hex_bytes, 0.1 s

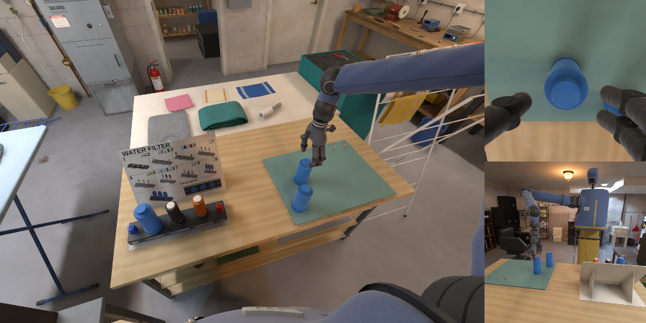R 302 683 647, 0 100 0, 23 0 -97, 75, tips 0 -50 177, 15 48 178, -15 48 178. Head -9 48. Camera 880, 0 74 67, 100 0 0

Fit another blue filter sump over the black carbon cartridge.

7FF80484A80080080080D800800800800800800800800800800800
